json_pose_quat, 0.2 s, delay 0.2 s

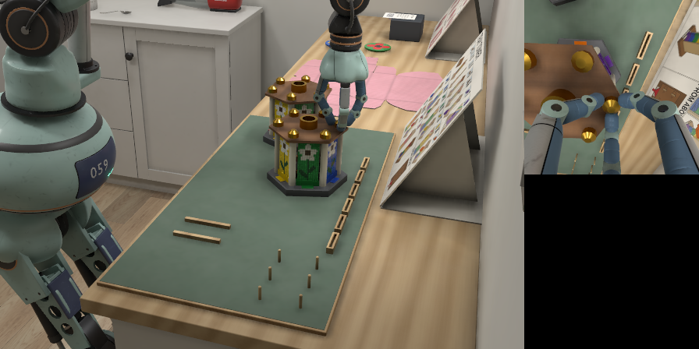R 550 136 145, 0 0 -100, 97 -22 0, 20, tips 0 -19 147, 15 9 147, -14 8 147. Base. Camera 767 -1017 634, -28 84 -46, 95 32 0
{"arm": {"position": [0.550, 0.136, 0.145], "rotation": [0.000, -0.782, -0.623, 0.000], "gripper": 0.020, "thumb": [0.000, -0.019, 0.147], "index": [0.015, 0.009, 0.147], "middle": [-0.014, 0.008, 0.147]}, "base": [0.000, 0.000, 0.000]}

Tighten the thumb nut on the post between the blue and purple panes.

{"arm": {"position": [0.550, 0.136, 0.144], "rotation": [0.001, -0.782, -0.623, 0.001], "gripper": 0.001, "thumb": [0.000, -0.001, 0.138], "index": [-0.005, -0.003, 0.134], "middle": [0.007, -0.004, 0.133]}}
